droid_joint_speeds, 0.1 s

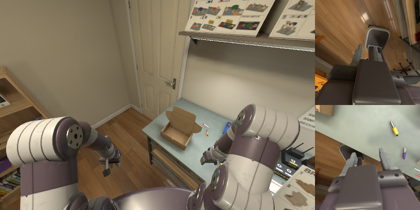R joints 37 3 33 131 10 7 -41, 267 -338 124, 11 -6 -99, -11 -99 5, 67. L joints 7 -5 41 122 0 22 -7, 295 219 137, -1 0 -100, 0 -100 0, 30. Torso joints 770. Base. Head -5 40. Camera 24 -7 796, 77 -7 -64, -8 -100 0

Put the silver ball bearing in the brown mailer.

[-0.01, 0.02, -0.01, 0.00, -0.02, 0.00, 0.03, 0.29, 0.00, 0.01, 0.00, -0.01, 0.00, 0.00, 0.00, 0.68, 0.000, -0.102, -0.173, 0.63, 0.00, 0.00]
